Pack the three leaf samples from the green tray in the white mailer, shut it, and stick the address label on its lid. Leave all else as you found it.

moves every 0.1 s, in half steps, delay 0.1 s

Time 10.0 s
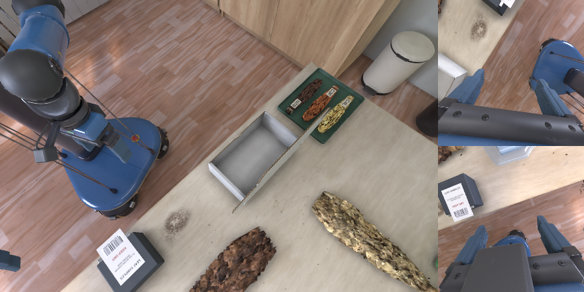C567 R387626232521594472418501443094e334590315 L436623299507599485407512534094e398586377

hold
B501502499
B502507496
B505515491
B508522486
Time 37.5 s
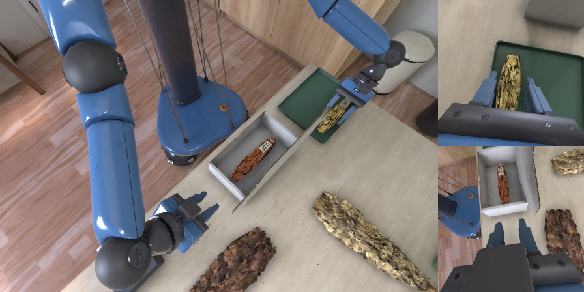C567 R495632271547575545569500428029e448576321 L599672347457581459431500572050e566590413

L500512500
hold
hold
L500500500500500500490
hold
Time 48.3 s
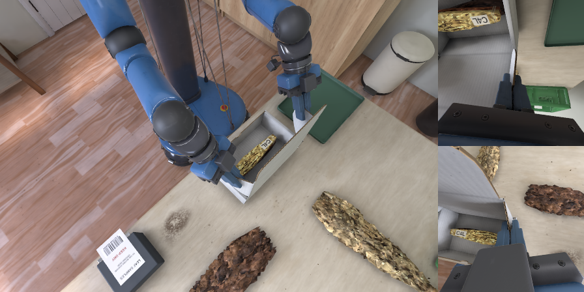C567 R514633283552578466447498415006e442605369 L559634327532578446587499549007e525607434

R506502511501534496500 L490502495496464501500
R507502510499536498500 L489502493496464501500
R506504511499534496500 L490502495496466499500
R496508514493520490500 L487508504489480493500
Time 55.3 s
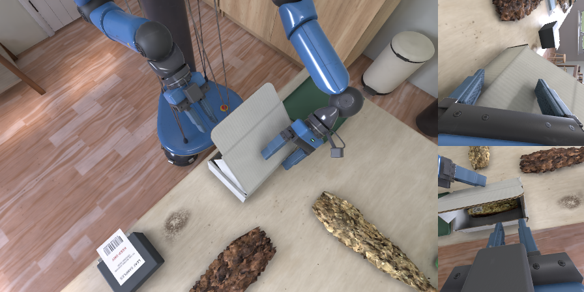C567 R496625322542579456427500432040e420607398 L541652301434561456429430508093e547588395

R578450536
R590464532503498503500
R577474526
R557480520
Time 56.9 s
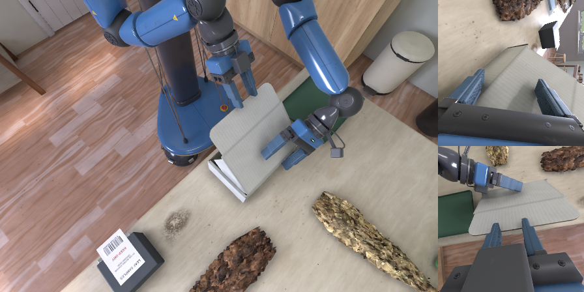C567 R518619332537584460427500431040e433608387 L541652301434561456429430508093e547588395

R492544507
R496548501
R501550497
R506556492 L493502504503500501500
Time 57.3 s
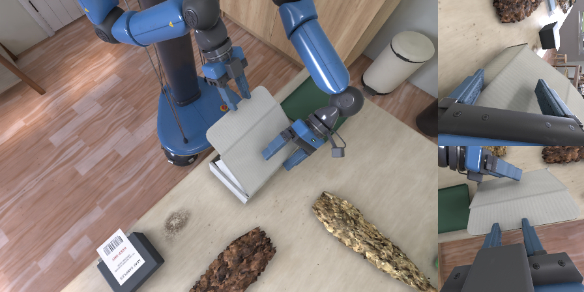C567 R516627334537584461427500431040e427608390 L541651301435562455428431509094e547588394

R509558489 L492502507500500500500
R510560491 L492502507494500495500
R510560491 L490504509491502490500
R509552489 L490506509490502488500
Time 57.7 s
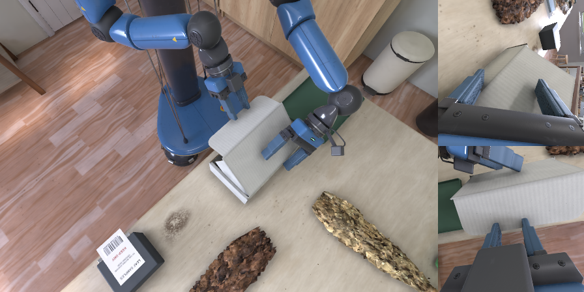C567 R517640333537584461428500431040e425608391 L541651301437562453426434511094e544592399

R509540489 L492506507493500492500
R511532488 L494506506493500492500
R512532486 L492506507491502490500
R514528485 L492506507491502490500
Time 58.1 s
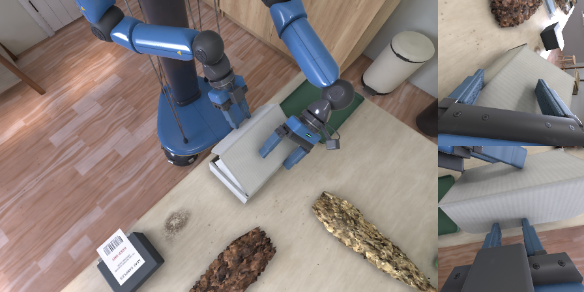C567 R519649331537584461427500431040e427608390 L540651302442563448421441516094e541595404

R512524486 L494506506493502490500
R508522491 L494506506490500488500
R499520498 L494508506487500485500
R483496514 L494508506484502484500
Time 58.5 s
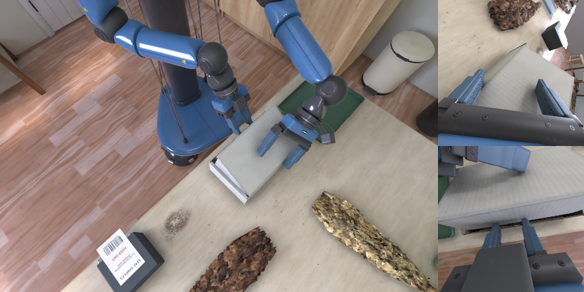C567 R520654329537584461427500431040e428608389 L540652302448562442416449521094e538599409

R463474522496496501500 L494510506482502483500
R441472498491486505500 L494510506481500479500
R425480463485476507528 L494508506480500477500
R419490442482470510500 L495508506481500479500
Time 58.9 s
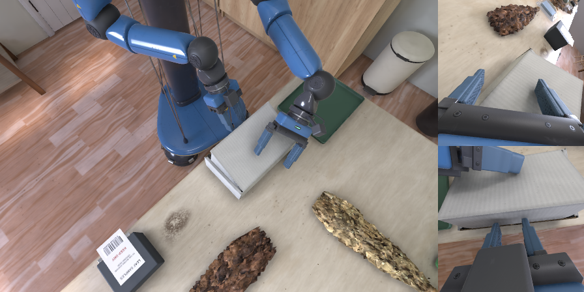C567 R511650330538583460433495426040e419607396 L539653303456560433411465527093e534602416

R420496433481468512500 L495514506481500479500
R421496429479468513500 L497516503483502480500
R424494425476470512500 L497516505486502481500
R422496426476470512500 L497516503486502481500
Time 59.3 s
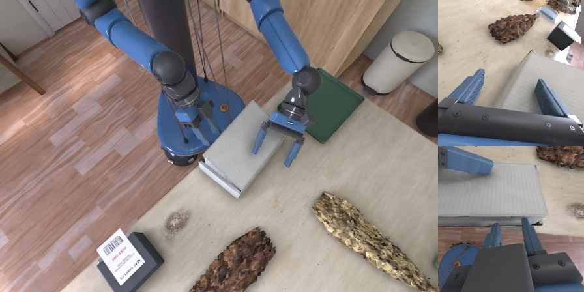C567 R493649316541580457453478414040e420606404 L539654304463555425407481531093e532604421

R421498429477470514500 L495516504488500483500
R421496430478470515500 L497514503491500486500
R421496430478470515500 L499506503492502488500
R421498429477470514500 L503482503495508483500
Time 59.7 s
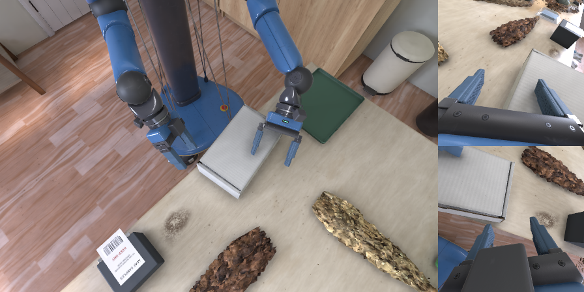C567 R475648300544577454477460411068e427606403 L538655304468551420406492532093e530605424

R421498429477470514500 L509458503493516473500
R421496430478470515500 L518456503488530456500
R421494430476470516500 L522476510483544438460
R421496430476472516500 L527484512480552431460
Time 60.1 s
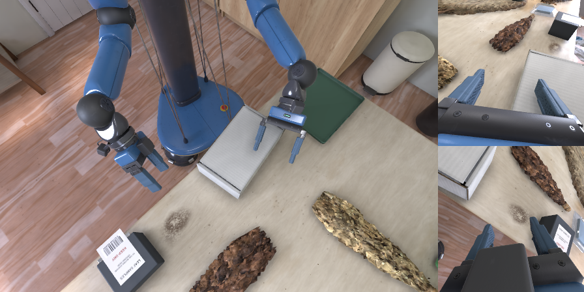C567 R457647285547574452502444417068e431608391 L541648305468553421414519548093e530605425

R421496430476472516500 L525486513480554431460
R421496430476472516500 L527486512478554431460
R421496430476474516500 L525486513478554431460
R422496432476474516500 L523488514479556433460
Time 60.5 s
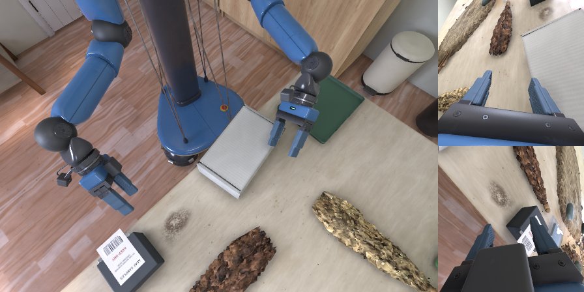C567 R440646270550570449525432431068e428607376 L547645308466558426461564567054e533605424

R423494434476474516500 L520488517479558433460
R434496445480478515500 L517490520478560436464
R451496459485484511500 L512494524476560438500
R474498479 L508496527476560438500
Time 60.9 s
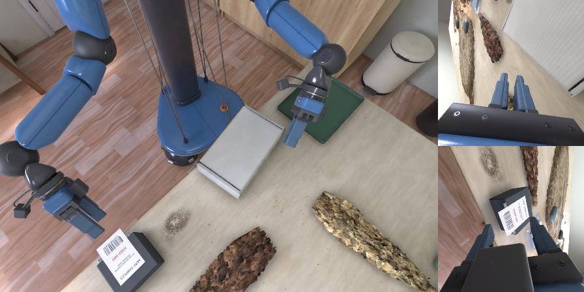C567 R424645257552567447544426449068e421603362 L551643312464562431527578556000e534604423

L505500530476562438500
L500502534475562441500
L495504537476564443500
L493506538476564443500
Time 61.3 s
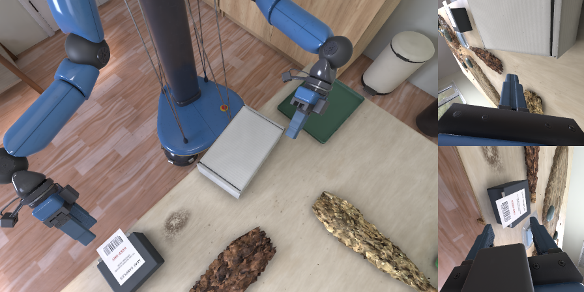C567 R422645255552567446546425452068e421603361 L551643319462567436578561517000e533605426

R500500500 L494506535474566443500
L494506535472566446500
L494504535474564450500
R500498500 L495502531478556457500
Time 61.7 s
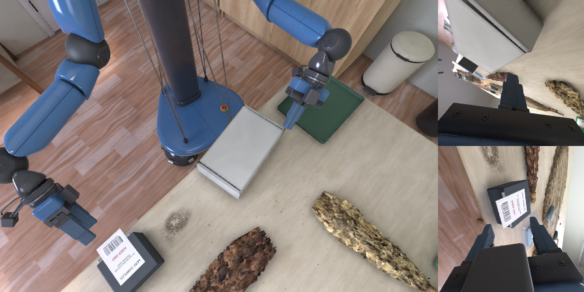C567 R422645255552567446546426452068e421603361 L550644326460570441592527471000e532606429

L496504522483542467500
L497502511491524484500
hold
hold
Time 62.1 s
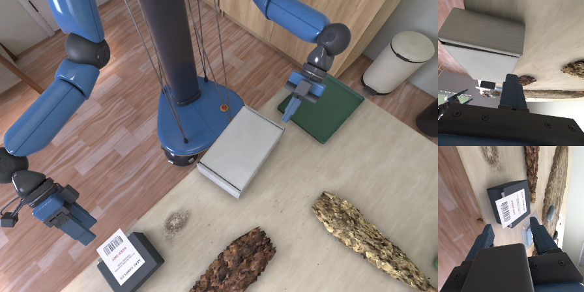C567 R422645255552567446546426452068e421603361 L550644331458572444580500440000e531606431

L479504507502490499500
L456506514503482497500
L439506519503478497500
L431506522504474499500
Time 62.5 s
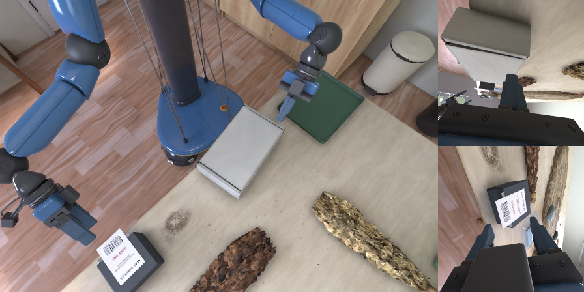C567 R422645255552567446546426451068e421603361 L544645333464573442585500448000e525608439

L429508522504472499500
L429508522502472499500
L429508522500472500500
L429508522500472500500
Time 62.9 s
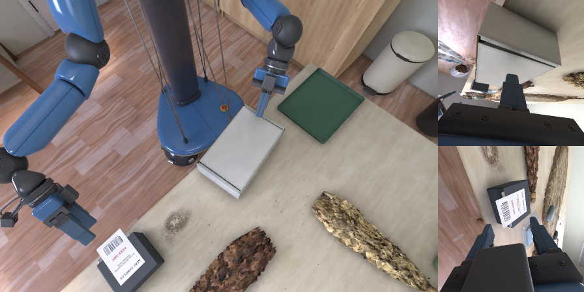C567 R422645255552567446546426451068e421603361 L528647338478575438594500467000e520607453

L428508523498472501500
L429510522498472501500
L431516520498472501500
L435524514496474501500
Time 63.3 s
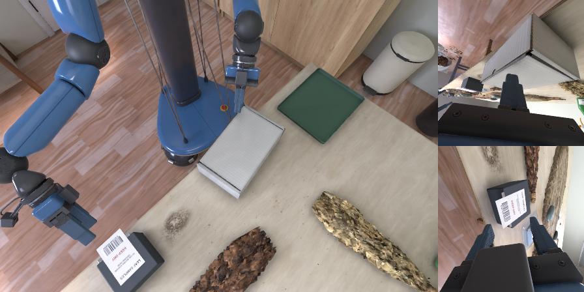C567 R422645255552567446546426452068e421603361 L512649343493575434599499488000e525606462

L453548502494480502500
L471568488494484502500
L490568480499488503500
L503556476499492503500
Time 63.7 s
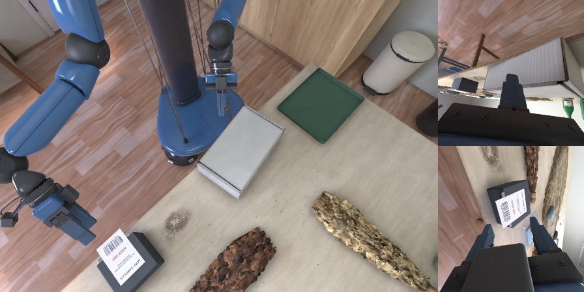C567 R422645255552567446546426452068e421603361 L503659343501572431600499501000e527607459

L516532476
L522510478
L524500478
L522498478
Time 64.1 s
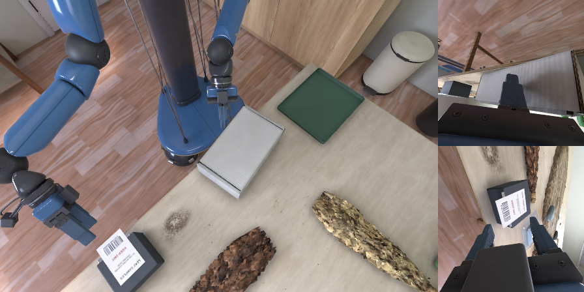C567 R422645255552567446546426451068e421603361 L506667337503572431600500505000e524607453

L522498478
L522500478
L521500479
L519498481
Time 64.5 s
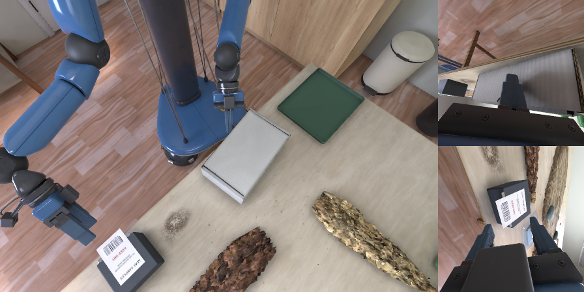C567 R422645255552567446546426452068e421603361 L511667332503572431600500505000e523608450

L513498488
hold
L500500500
hold
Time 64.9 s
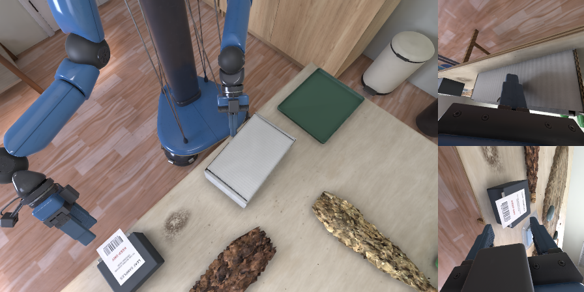C567 R422645255552567446546426452068e421603361 L513667330503572431600500505000e523608448

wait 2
L490478507502506499500
L480460515504514499500
L483456512504522499500
L491460505504526499500
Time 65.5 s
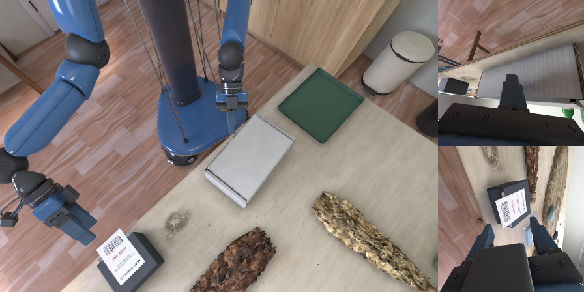C567 R422645255552567446546426451068e421603361 L511661332499573432600500497000e523608451

L497462499503528501500
L498464492501530502500
L503470476500530500500
L510476459500528500500
